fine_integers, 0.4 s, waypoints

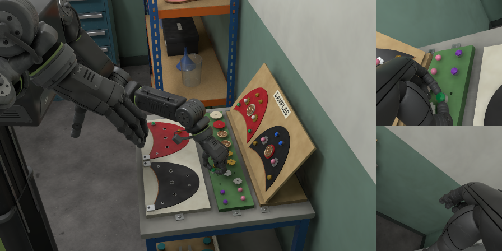R 366 -390 545, 0 0 -100, 100 0 0, 81, tips 13 -10 103, 18 89 104, 3 90 105, -11 90 102, -24 88 86. L 529 69 36, 0 0 -100, -83 56 0, 5, tips 14 -25 91, 15 -50 91, 6 -36 60, -8 -34 53, -18 -33 48. Base. Camera 517 -872 923, -5 80 -60, 100 5 -2
36551,-39020,54521,-22162,-22191,-9,8060,1254,-1035,10329,1775,8898,10427,331,8962,10528,-1055,8990,10218,-2367,8784,8576,52940,6858,3577,-14686,27722,50,519,1412,-2514,9055,1519,-4955,9127,553,-3632,5968,-798,-3428,5344,-1770,-3289,4840,0,0,0

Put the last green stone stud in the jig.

36459,-38931,54573,-22174,-22200,1,8060,1252,-1034,10329,1776,8898,10428,330,8961,10529,-1056,8989,10218,-2367,8783,8577,39311,15543,4230,-14687,27763,72,329,1415,-2644,9001,1517,-4846,9043,547,-3653,6009,-802,-3439,5333,-1755,-3286,4880,3,7,0
